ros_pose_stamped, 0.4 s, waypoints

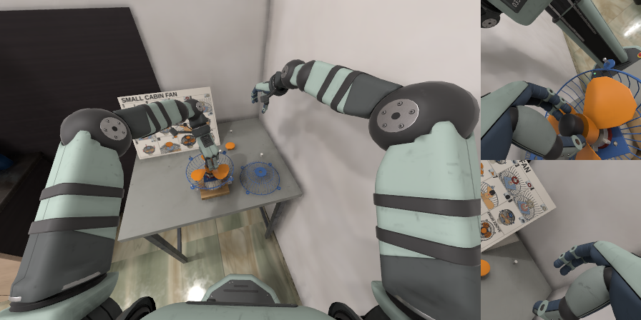R 699 -58 300, 19 9 -98, 84 49 21, 48, tips 13 8 105, 20 69 105, 5 69 105, -9 34 55. L 520 125 156, 0 0 -100, 81 58 0, 30, tips 14 -15 104, 20 -58 105, 5 -58 104, -9 -36 47. Base. Camera 135 2 621, 66 1 -75, 2 -100 0
right_pose: {position: {x: 0.6993, y: -0.0579, z: 0.2996}, orientation: {x: 0.495, y: 0.862, z: 0.088, w: 0.061}}
right_gripper: {position: 0.0483}
right_thumb: {thumb_x: 0.0127, thumb_y: 0.0084, thumb_z: 0.1046}
right_index: {index_x: 0.0204, index_y: 0.0692, index_z: 0.1050}
right_middle: {middle_x: 0.0052, middle_y: 0.0694, middle_z: 0.1053}
right_ring: {ring_x: -0.0088, ring_y: 0.0338, ring_z: 0.0553}
left_pose: {position: {x: 0.5203, y: 0.1252, z: 0.1564}, orientation: {x: -0.458, y: -0.889, z: -0.001, w: 0.000}}
left_gripper: {position: 0.0303}
left_thumb: {thumb_x: 0.0139, thumb_y: -0.0151, thumb_z: 0.1042}
left_index: {index_x: 0.0205, index_y: -0.0580, index_z: 0.1049}
left_middle: {middle_x: 0.0050, middle_y: -0.0580, middle_z: 0.1044}
left_ring: {ring_x: -0.0091, ring_y: -0.0360, ring_z: 0.0470}
base: {forward: 0.0000, left: 0.0000, turn_left: 0.000}

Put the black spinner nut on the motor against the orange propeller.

right_pose: {position: {x: 0.6995, y: -0.0583, z: 0.2995}, orientation: {x: 0.495, y: 0.862, z: 0.088, w: 0.062}}
right_gripper: {position: 0.0487}
right_thumb: {thumb_x: 0.0128, thumb_y: 0.0077, thumb_z: 0.1045}
right_index: {index_x: 0.0204, index_y: 0.0694, index_z: 0.1050}
right_middle: {middle_x: 0.0052, middle_y: 0.0695, middle_z: 0.1053}
right_ring: {ring_x: -0.0088, ring_y: 0.0338, ring_z: 0.0554}
left_pose: {position: {x: 0.5212, y: 0.1272, z: 0.1572}, orientation: {x: -0.208, y: -0.978, z: -0.001, w: -0.002}}
left_gripper: {position: 0.0294}
left_thumb: {thumb_x: 0.0140, thumb_y: -0.0153, thumb_z: 0.1042}
left_index: {index_x: 0.0204, index_y: -0.0591, index_z: 0.1049}
left_middle: {middle_x: 0.0050, middle_y: -0.0591, middle_z: 0.1044}
left_ring: {ring_x: -0.0086, ring_y: -0.0356, ring_z: 0.0473}
